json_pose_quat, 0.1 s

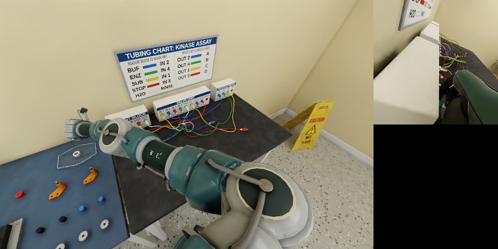R 663 -211 37, 10 -35 -93, -49 -83 26, 0, tips 16 37 105, 18 58 107, 6 45 63, -10 43 56, -22 41 51. Base. Head -49 46. Camera 103 -62 595, 45 -53 -72, -76 -65 0
{"arm": {"position": [0.663, -0.211, 0.037], "rotation": [0.160, 0.953, -0.241, 0.092], "gripper": 0.000, "thumb": [0.016, 0.037, 0.105], "index": [0.018, 0.058, 0.107], "middle": [0.006, 0.045, 0.063], "ring": [-0.010, 0.043, 0.056], "little": [-0.022, 0.041, 0.051]}, "base": [0.000, 0.000, 0.000], "head": [-0.858, 0.803]}

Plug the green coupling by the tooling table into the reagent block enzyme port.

{"arm": {"position": [0.667, -0.215, 0.040], "rotation": [0.159, 0.952, -0.243, 0.095], "thumb": [0.021, 0.056, 0.094], "index": [0.022, 0.039, 0.095], "middle": [0.006, 0.045, 0.062]}, "head": [-0.857, 0.803]}
